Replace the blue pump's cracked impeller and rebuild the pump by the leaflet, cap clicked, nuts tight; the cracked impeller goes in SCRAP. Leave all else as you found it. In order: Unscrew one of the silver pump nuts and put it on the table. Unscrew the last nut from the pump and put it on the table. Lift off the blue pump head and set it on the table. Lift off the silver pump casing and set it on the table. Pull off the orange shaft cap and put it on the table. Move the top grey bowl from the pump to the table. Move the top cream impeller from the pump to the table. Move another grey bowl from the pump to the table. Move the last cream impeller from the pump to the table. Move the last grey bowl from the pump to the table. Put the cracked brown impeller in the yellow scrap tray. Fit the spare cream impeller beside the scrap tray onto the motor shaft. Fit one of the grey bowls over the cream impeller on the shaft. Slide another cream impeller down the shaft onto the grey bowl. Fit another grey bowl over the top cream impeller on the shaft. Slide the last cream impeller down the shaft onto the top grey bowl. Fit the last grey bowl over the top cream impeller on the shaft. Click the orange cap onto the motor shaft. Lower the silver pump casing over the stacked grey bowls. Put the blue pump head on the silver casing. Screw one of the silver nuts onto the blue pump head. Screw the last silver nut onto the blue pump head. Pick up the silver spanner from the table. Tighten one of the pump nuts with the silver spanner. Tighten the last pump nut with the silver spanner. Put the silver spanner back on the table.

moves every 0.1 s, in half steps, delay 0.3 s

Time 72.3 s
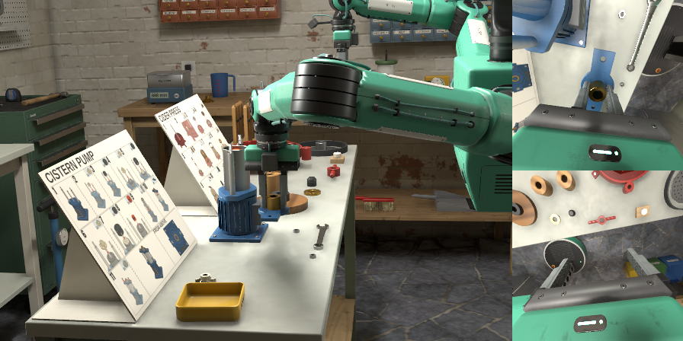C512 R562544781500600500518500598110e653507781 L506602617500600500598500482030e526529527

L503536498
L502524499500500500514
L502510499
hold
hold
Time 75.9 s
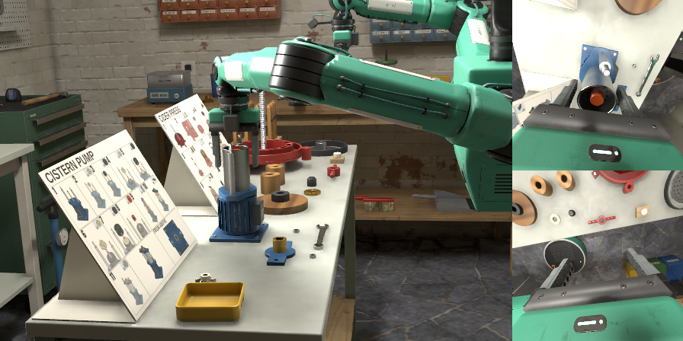C512 R562544781500600500518500598110e654507781 L485582651500600499598500483076e519520564

hold
L501498497500500500460
L501498497500500500490
L501498497500500500490
L501498497500500500490
hold
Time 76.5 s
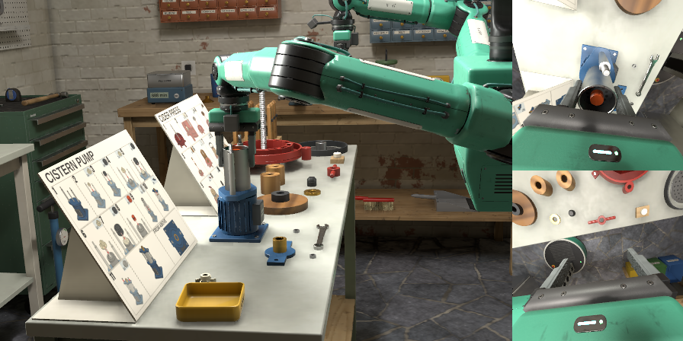C512 R562544781500600500518500598110e653507781 L485582651500600499598500483060e519520564

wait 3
L502480496
L502462496
L502440499
L503426498
L503420498
L503424498
L502422499
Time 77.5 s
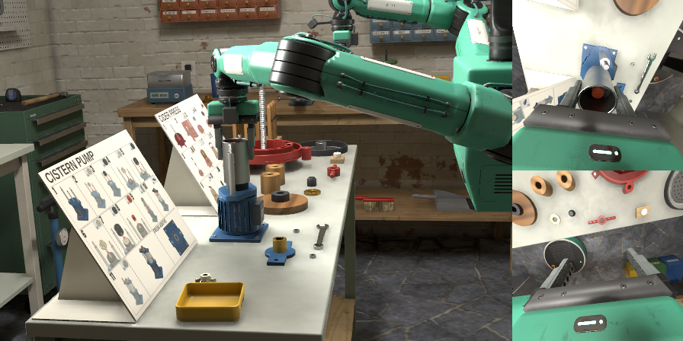C512 R562544781500600500518500598110e654507781 L485574651500600499599500483060e521516565

L506422499
L520422506e517464515
L538432516e517464520
L562468532e513476520
L579510543500502500500e505494523
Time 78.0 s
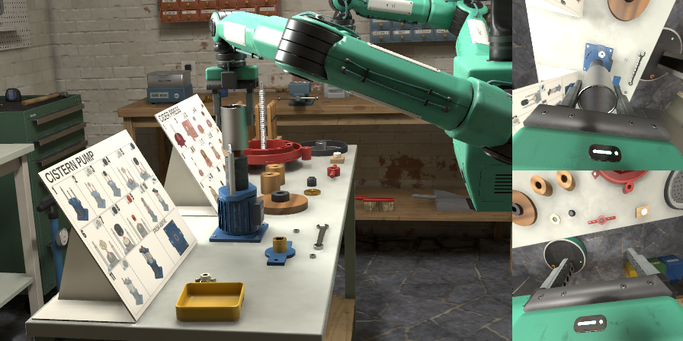C512 R562544781500600500518500598110e654507781 L486554652500600499599500483060e524508567

L572552540e496512519
L557576530e490524514
L544590522e484536512
L541592519e485536514
L539594518e486536518
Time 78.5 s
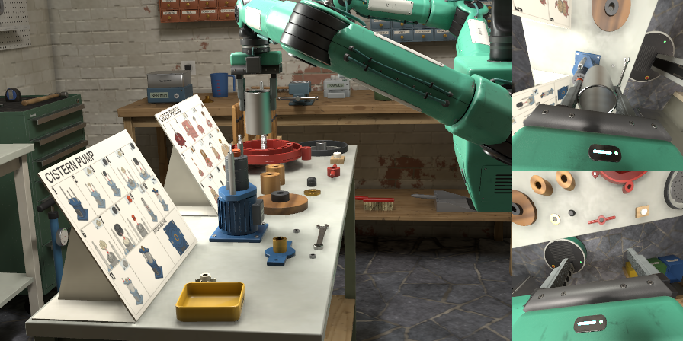C512 R562544781500600500518500598110e653507781 L501555661499600499598500482060e525506571

L541594519e486538523
L541594519e487542525
L541594519e489542528
L537592517e489544528
L529586512e491542527
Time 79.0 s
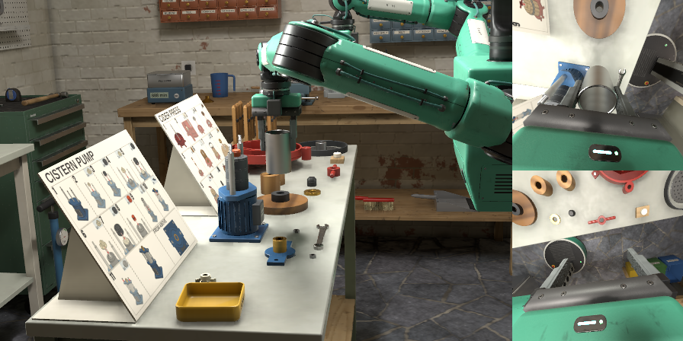C512 R562544781500600500518500598110e654507781 L512581667500600499598500482060e521516576

L519574507e492538521
L507558500
L502536499
L503526498501500502516
hold
